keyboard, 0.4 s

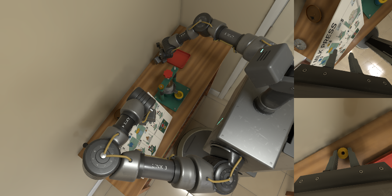R -47 1135 825, -31 87 39, 79 0 62, 29. L -104 861 263, 0 100 0, 99 0 -13, 35. Base. Camera 1993, -10 91 41, 99 11 0

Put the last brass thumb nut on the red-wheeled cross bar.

R> d2 r62 s12 q11 x6
